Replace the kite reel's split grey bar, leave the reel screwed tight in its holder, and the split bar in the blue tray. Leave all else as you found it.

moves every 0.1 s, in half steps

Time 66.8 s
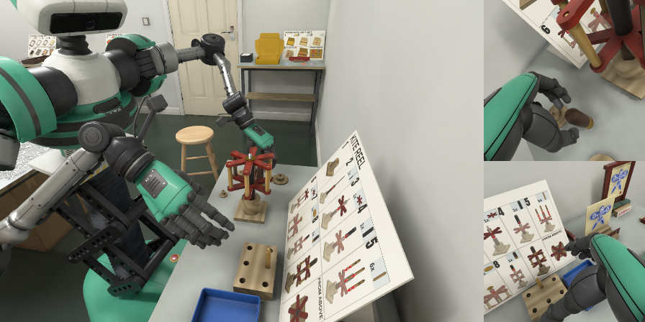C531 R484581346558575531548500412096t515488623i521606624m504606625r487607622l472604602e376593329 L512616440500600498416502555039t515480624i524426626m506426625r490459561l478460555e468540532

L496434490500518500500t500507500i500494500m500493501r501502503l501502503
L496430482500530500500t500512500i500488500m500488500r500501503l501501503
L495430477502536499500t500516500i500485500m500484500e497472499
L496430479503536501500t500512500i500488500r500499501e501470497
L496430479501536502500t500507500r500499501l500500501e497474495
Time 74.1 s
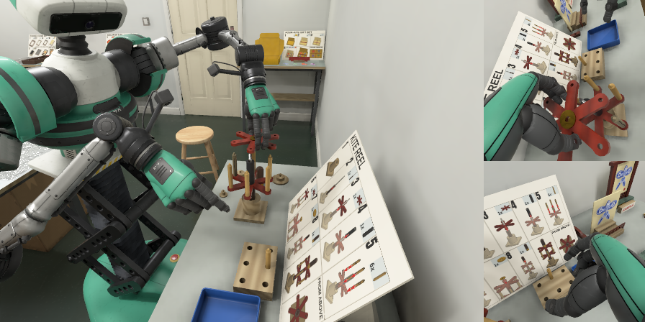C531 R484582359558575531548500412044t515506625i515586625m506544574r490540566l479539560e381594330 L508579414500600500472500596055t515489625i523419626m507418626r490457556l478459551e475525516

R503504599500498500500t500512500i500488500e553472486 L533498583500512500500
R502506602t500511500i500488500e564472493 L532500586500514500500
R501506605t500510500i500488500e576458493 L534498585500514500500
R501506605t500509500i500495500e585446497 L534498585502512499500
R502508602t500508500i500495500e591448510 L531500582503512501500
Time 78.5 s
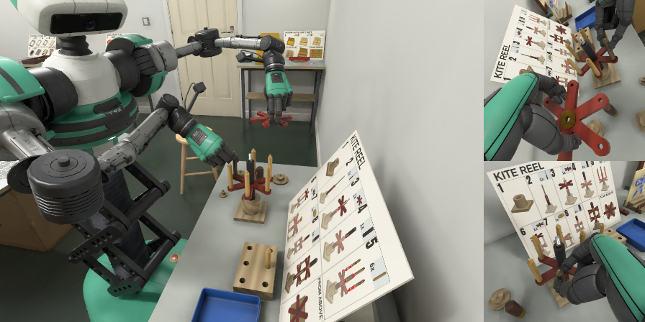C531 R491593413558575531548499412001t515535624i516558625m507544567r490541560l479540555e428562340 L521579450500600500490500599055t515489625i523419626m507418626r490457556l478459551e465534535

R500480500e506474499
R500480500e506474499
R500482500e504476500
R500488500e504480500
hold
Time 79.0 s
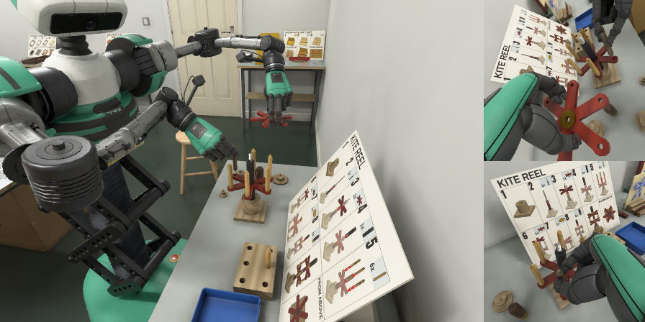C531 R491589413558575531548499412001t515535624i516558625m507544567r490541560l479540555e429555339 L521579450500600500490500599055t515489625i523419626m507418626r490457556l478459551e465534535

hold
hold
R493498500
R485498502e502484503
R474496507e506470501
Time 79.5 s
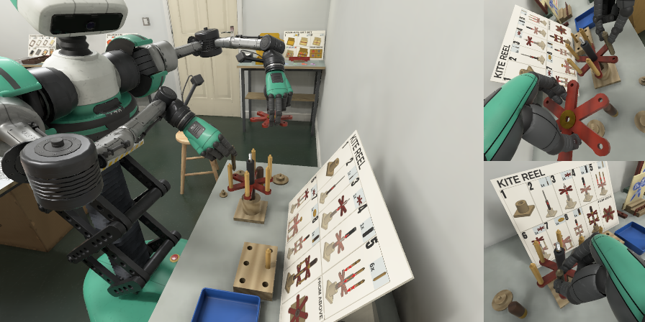C531 R489589413558575531548499412001t515535624i516558625m507544567r490541560l479540555e429554339 L521579450500600500490500599055t515489625i523419626m507418626r490457556l478459551e465534535

R461494510e508462505
R451494512e509458506
R446492512499500503500e509450511
R450496503496498505500e503452505
R463502485494496509500e491468489
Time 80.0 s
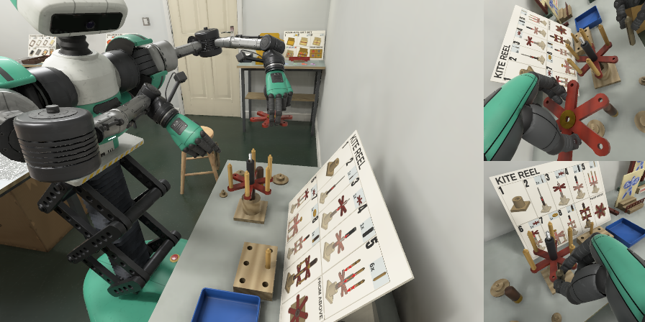C531 R477587415557576531549499413001t515535624i516558625m507544567r490541560l479540555e431542340 L521579450500600500490500599055t515489625i523419626m507418626r490457556l478459551e465534535

R486510455486494516500
R507518428480490521500
R519522413478488525500
R522524409476488526500
R521524412476488526500
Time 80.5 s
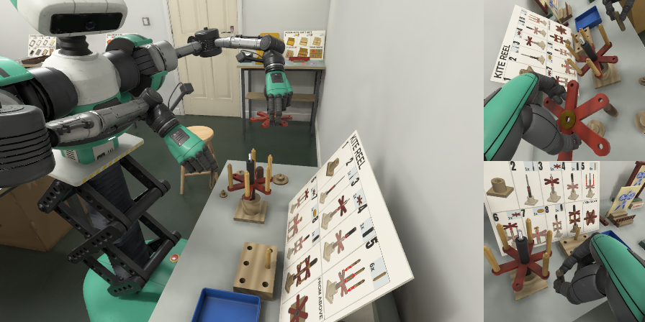C531 R478593397539590520557494418001t515535624i516558625m507544567r490541560l479540555e420538328 L521579449500600500490500599055t515489625i523419626m507418626r490457556l478459551e465534535

R521524412478490525500
R519524413478490525500
R519524413476488526500
R521524412476488526500
R521526412475488525500
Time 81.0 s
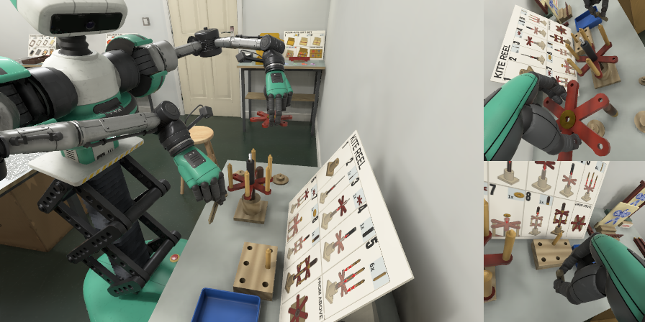C531 R482600373514599503566493426001t515535624i516558625m507544567r490541560l479540555e411535322 L521579450500600500490500599055t515489625i523419626m507418626r490457556l478459551e465534535

R521526412477488524500
R519526413478488525500
R519526413476488526500
R519526413475488525500
R519528413477488524500
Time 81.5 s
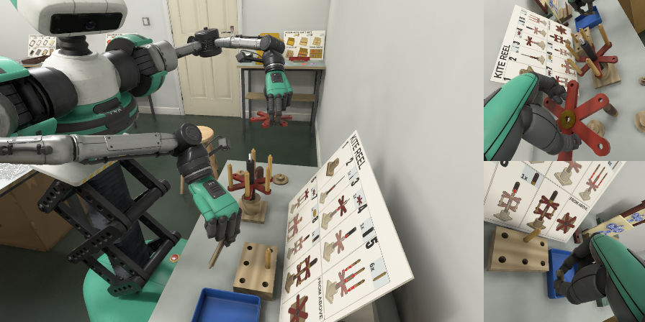C531 R487607348491598482576495435001t515535624i516558625m507544567r490541560l479540555e409535321 L521579450500600500490500599055t515489625i523419626m507418626r490457556l478459551e465534535

R519528413477488524500
R520528415475488525500
R518530418477490524500
R512538443484492517500
R505544471491494508500e515514509
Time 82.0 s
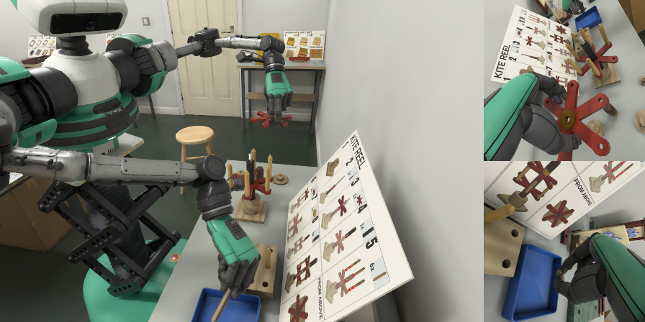C531 R491615326474589463582500443001t515535624i516558625m507544567r490541560l479540555e413538323 L521579449500600500490500599055t515489625i523419626m507418626r490457556l478459551e465534535

R501530490e511508507
hold
hold
R500498500
R500500500
R497508499
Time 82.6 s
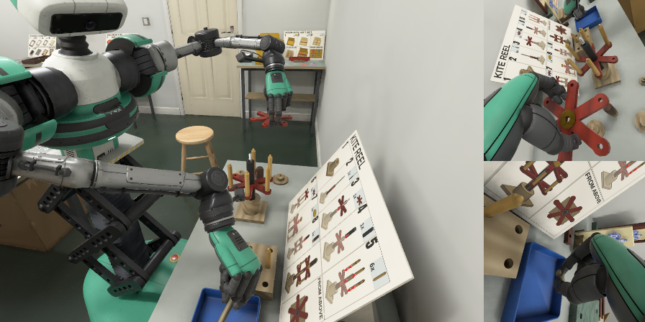C531 R492619325473588461583500444001t515535624i516558625m507544567r490541560l479540555e415539324 L521579450500600500490500599055t515489625i523419626m507418626r490457556l478459551e465534535

R496518500
R496530500
R496536500
R497540499
R498538501
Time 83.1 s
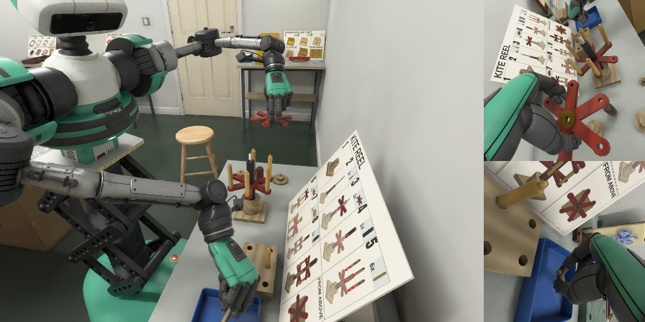C531 R491627324473588461583500444001t515535624i516558625m507544567r490541560l479540555e416542325 L521579450500600500490500599055t515489625i523419626m507418626r490457556l478459551e465534535

R500532504
R503524505
R502514503
hold
hold
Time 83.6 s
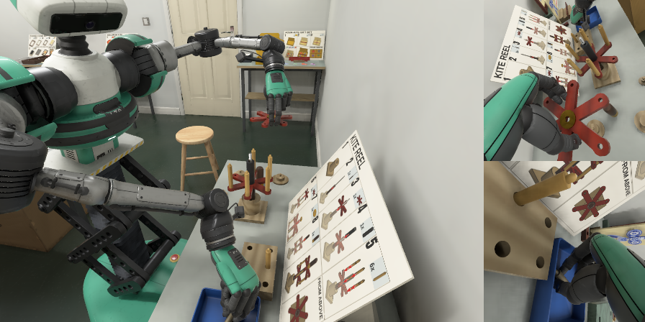C531 R491632325474588461583500444001t515535624i516558625m507544567r490541560l479540555e418545326 L521579450500600500490500599055t515489625i523419626m507418626r490457556l478459551e465534535

Rt501506498
R500500500500500500500
hold
hold
L500498500
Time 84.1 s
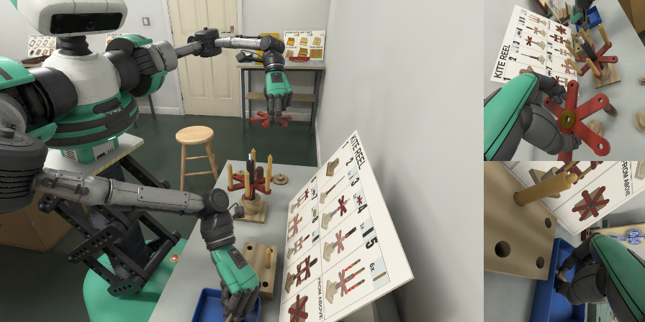C531 R491632325474588460583499444000t515535624i516558625m507544567r490541560l479540555e418545326 L521579450500600500490500599055t515489625i523419626m507418626r490457556l478459551e465534535

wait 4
Rt501505499
Rt500502500i500498500
R498504501t500500499i500501500
Rt500499500
Rt500499500i500502500
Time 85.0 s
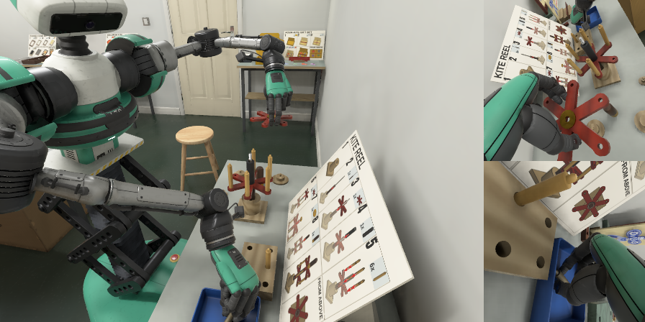C531 R491632325474588460583499444002t515534624i516559625m507544567r490541560l479540555e418545326 L521579450500600500490500599055t515489625i523419626m507418626r490457556l478459551e465534535

Rt500498500i500503500
Rt500497500i499504500
Rt500493500i499509500m500500502r500500502l500500502
R500500500t501492500i499511501r500500503l500499503
R499492498t501492500i499510501m500500502r500501503l500499504
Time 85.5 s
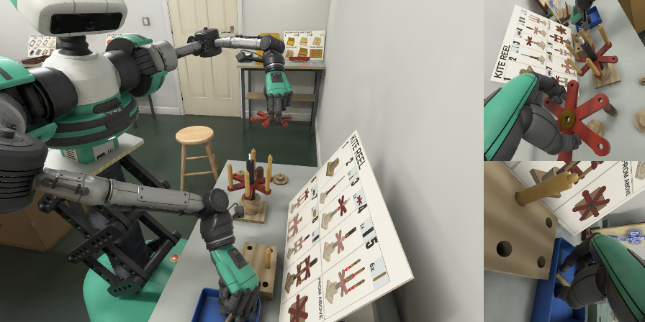C531 R491632325474588460583499444012t514528624i515565625m507544568r490541562l479540556e418545326 L521579450500600500490500599055t515489625i523419626m507418626r490457556l478459551e465534535

R499478498t501496500i500507501m500500502r500500502
R501460502502502499500t500501500i500500501m500500502r500500502
R502450503504506495500i500497500m500500502
R506456506507512489500m500500502r500499501
R509466511513520483500i500497499m500500502r500499501l500500501
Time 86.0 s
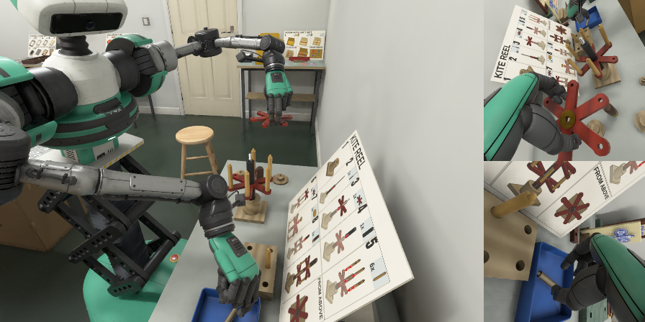C531 R492623326476590464580498440016t515526624i515569626m507544571r490541564l478539559e415541324 L521579450500600500490500599055t515489625i523419626m507418626r490457556l478459551e465534535

R511472514516524481500m500500502r500499501
R511474514515524479500i500499500m499500502r500499501
R511474514515524479500
R511474514515524479500m500500501
R510476513515524479500
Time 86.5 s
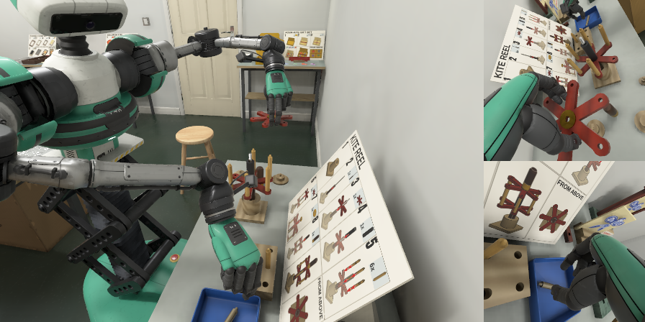C531 R495616331488598482564494423015t515526624i515568625m506543574r490540566l478539560e413540323 L521579450500600500490500599055t515489625i523419626m507418626r490457556l478459551e465534535

R510476513515524479500
R509476515515524479500
R510476517515524479500
R509476515515524479500
R508478514515524479500
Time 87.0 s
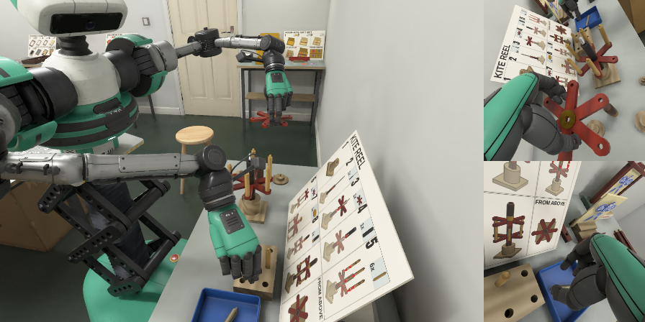C531 R499610335506600497544495410015t515526624i515568625m507543574r490540566l478539560e411540321 L521579450500600500490500599055t515489625i523419626m507418626r490457556l478459551e465534535

R509478515516524476500
R512480519515522479500
R523490533511518484500
R534502547508512490500
R537508548504506495500
